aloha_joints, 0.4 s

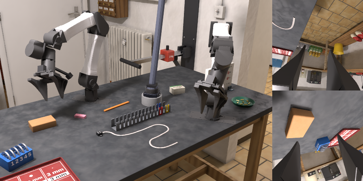R joints -21 -19 126 45 64 -14, 322 -333 116, 55 25 -79, -7 96 26, 75. L joints -6 -36 132 49 74 -22, 280 294 128, 57 -21 -79, 36 93 1, 46. Camera 1270 355 605, -88 -30 -38, -33 95 0
[-0.110, -0.630, 2.312, 0.858, 1.295, -0.390, 0.62, -0.373, -0.333, 2.197, 0.791, 1.118, -0.245, 1.00]

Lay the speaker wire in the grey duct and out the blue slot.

[0.152, -0.544, 2.479, 0.507, 1.345, -0.266, 0.40, -0.373, -0.333, 2.197, 0.791, 1.118, -0.245, 1.00]
